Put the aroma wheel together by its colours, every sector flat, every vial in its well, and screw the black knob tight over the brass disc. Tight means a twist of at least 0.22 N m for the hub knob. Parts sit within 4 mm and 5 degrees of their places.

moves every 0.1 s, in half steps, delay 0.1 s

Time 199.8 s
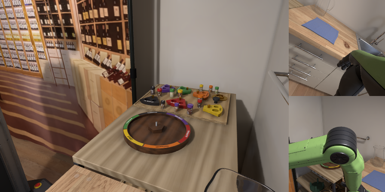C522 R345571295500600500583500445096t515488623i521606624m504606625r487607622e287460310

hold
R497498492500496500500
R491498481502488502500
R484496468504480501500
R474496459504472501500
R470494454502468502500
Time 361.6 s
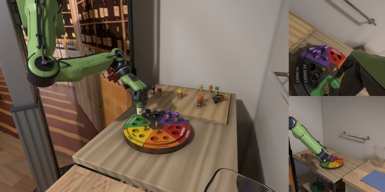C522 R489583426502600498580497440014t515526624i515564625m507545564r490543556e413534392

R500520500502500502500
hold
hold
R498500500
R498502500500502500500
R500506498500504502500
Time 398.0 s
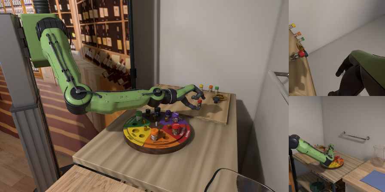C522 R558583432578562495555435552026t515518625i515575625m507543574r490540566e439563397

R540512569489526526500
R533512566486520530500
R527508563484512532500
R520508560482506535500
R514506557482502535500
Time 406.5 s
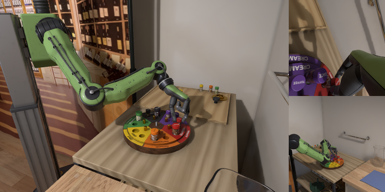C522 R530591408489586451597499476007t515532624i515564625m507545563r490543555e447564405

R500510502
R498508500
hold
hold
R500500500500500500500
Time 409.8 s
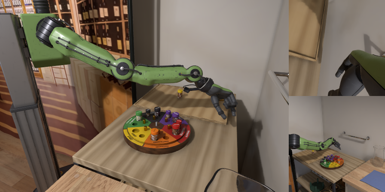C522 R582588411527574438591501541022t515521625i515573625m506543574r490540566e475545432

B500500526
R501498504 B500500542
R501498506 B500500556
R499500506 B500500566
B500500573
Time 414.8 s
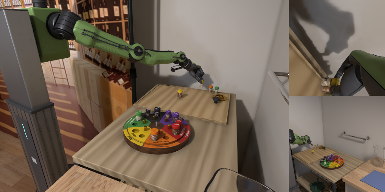C522 R587587526555574461558500581007t515532624i515564625m506544564r490542556e484537493

R500452500e500454500
R500454500e500454500
R500456500e500456500
R498456500e500458500
R498456500e500456500
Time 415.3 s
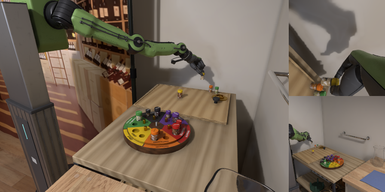C522 R587575526554574461558500581007t515532624i515564625m506545563r490542556e484526493

R498454500e500454500
R500460500e500450502
R500472500e501456504
Re501476504
hold
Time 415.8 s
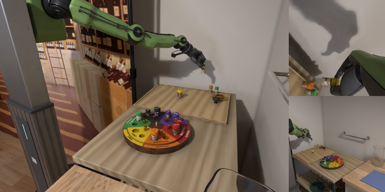C522 R587566526554574461558500581007t515532624i515564625m506545563r490542556e484514493

R500500500
hold
hold
R499512478500504500500
R498530452500510502500
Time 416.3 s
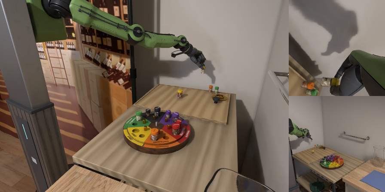C522 R587566525555574461558500581007t515532624i515564625m506545563r490542556e484514493

R494546424500514500500
R492548410502516498500
R489552401501516496500
R486548399501514496500
R484548399499510494500
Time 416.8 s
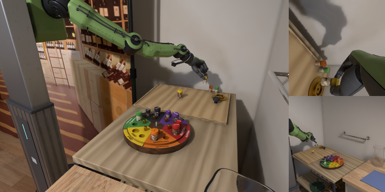C522 R585578504550574455568498573007t515532624i515564625m506545563r490542556e481524480

R482544397499506490500
R480542396500498488500
R477538392500492486500
R473532391500484486500
R469526391498476488500
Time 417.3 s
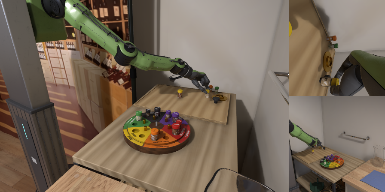C522 R581589478557569455567492574007t515532624i515564625m506545563r490542556e475532456

R466518398499468490500
R465510406497464494500
R463504418496462499500
R462500424494462501500
R460494431495462505500
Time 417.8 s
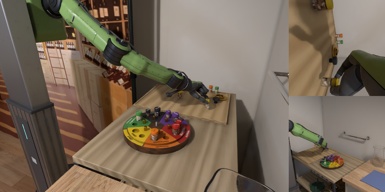C522 R573592454572565474542490590007t515532624i515564625m506545563r490542556e469526430

R459490435495462507500
R458486439495462507500
R456484441493462509500
R454480444493462509500
R450478444493462509500
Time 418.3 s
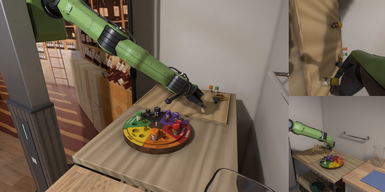C522 R562589439573568495510497600007t515532624i515564625m506545563r490542556e469514419

R446478443493464509500t502511497m500500499r500501499
R442476441493464509500
R438474442495462507500
R433474440497462506500
R427474439497462506500
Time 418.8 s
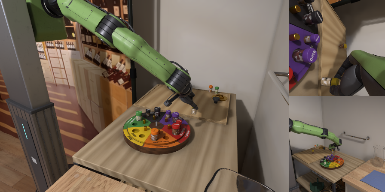C522 R548584424566573515476502597007t516532624i515564625m506545562r490543555e469506414

R421474438499462504500
R420478442501466504500
R418482446503470504500
R414486449504472503500
R408492448506476503500
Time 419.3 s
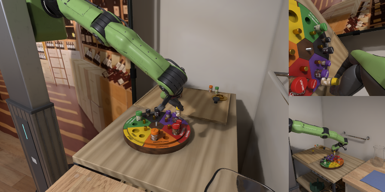C522 R527578410557576533449501586007t516532624i515564625m506545562r490543555e466504410

R402498449506480503500
R399504451508484503500
R399512455508488501500
R406520460506494501500
R421532470502500502500
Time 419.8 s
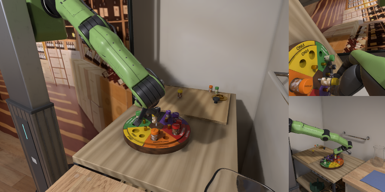C522 R502579397550574545437495577007t516532624i515564625m506545562r490543555e457506404

R439542480500504500500
R464544491496506499500
R486538498494506497500
R500522500
hold
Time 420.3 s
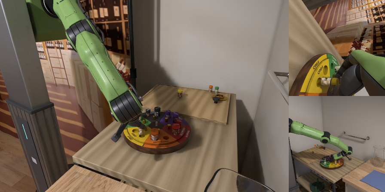C522 R491589394553574542440498580007t516532624i515564625m506545562r490543555e448509400

hold
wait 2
R500502498500502500500
R502506498500504500500
R500510498500504498500
R500512500500504498500
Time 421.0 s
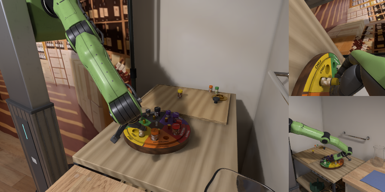C522 R492590393554574540442498581007t516532624i515564625m506545562r490543555e448510400

R500512500
R500512502498504500500
R500510500
R498508502
R498506500500502500500
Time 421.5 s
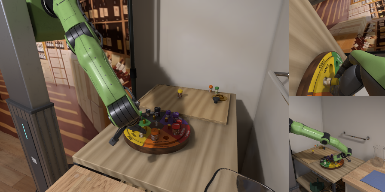C522 R492593393556574538444500583007t516532624i515564625m506545562r490543555e447511400

hold
R500500500
hold
Rt500510497i501490497
Rt500504499i501495499
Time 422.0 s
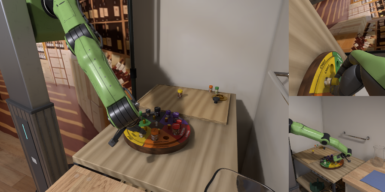C522 R492593393556574538445499583007t516532624i515564625m506545562r490543555e447512400

R498498500t500499500i500501500
R500494500500500500500t500498500i500502500
R500492500502498500500t501497500i500503500
R500478500506496501500t500496500i500504500
R502458500511492505500t500491500i500507500m500499504r500499503
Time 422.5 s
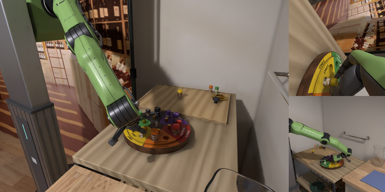C522 R492592393556574538444499583012t516529625i515567625m506545562r490543555e447512400

R520440511514488502500i500505500m500498507r500499505
R542430529516484496500t500495500m500498507r500499505
R565436546515482488500m500500506r500499505
R578450558512484482500m500501505r500499505
R585464565509486479500r500499504
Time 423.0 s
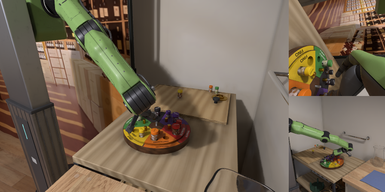C522 R501577400552567553434492575022t515521625i515573625m506543571r490541562e454509403

R588472567507490475500r500499503
R588478567506494473500
R588482569506496473500
R588484571504500473500
R586486571504502471500
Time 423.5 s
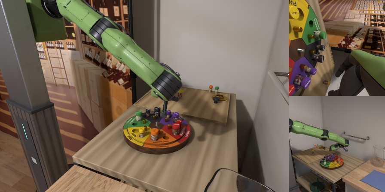C522 R524570418561550561428503570022t515521625i515573625m506543574r490540566e464508411

R586484571504506471500
R584484571504510471500
R586484573506514471500
R584484573506516473500
R585486575506518473500
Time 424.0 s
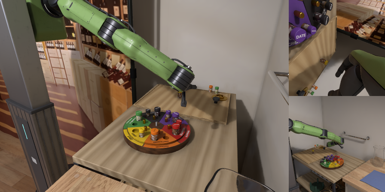C522 R547565437576530557437517575023t515521625i515573625m506543574r490540566e470508417

R585484575509520475500
R583484576511524476500
R583482578511526478500
R581480580512530482500
R581478580512534484500
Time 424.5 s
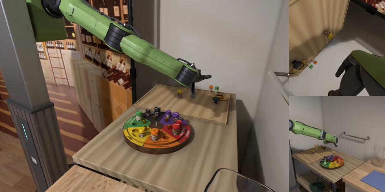C522 R569559456590509542457522588023t515521625i515573625m506543574r490540566e473512424

R577474580513536488500
R571474579515536492500
R565472578516538496500
R563472576516538498500
R557468577516536502500
